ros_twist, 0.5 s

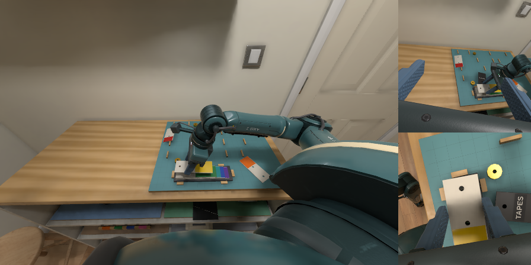R 371 -158 75, 18 31 -93, 87 -49 1, 49. L 344 134 422, 63 -66 -41, -72 -70 3, 110. Base. Head -31 40. Camera 102 -44 467, 66 -39 -64, -51 -86 0

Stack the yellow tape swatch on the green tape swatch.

right_twist: {linear: {x: -0.002, y: 0.000, z: -0.005}, angular: {x: 0.00, y: 0.00, z: 0.04}}
right_gripper: {position: 0.036}
left_twist: {linear: {x: 0.000, y: 0.000, z: 0.000}, angular: {x: 0.00, y: 0.00, z: 0.00}}
left_gripper: {position: 0.110}
cmd_vel: {linear: {x: 0.000, y: 0.000}, angular: {z: 0.000}}
head: {pan: 0.00, tilt: 0.00}
